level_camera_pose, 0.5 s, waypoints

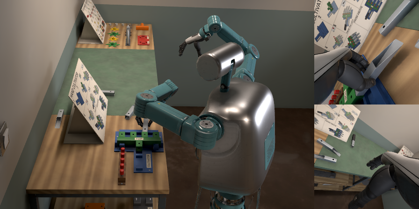R 220 835 1958, 0 100 0, -89 0 45, 96, tips 15 -12 123, 21 106 124, 4 106 125. L -6 1090 1663, -2 96 -28, 100 1 -4, 20, tips 16 -29 124, 24 -64 125, 7 -64 126. Base. Camera 1137, 2 50 86, 100 -5 0
R555709740500600500411500545096t500500500i500500500m500500500 L498772666498596472600501496020t500500500i500500500m500500500 B500500500

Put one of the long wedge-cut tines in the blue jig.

L497774663501593464600501504005t501483495i499508498m499509496
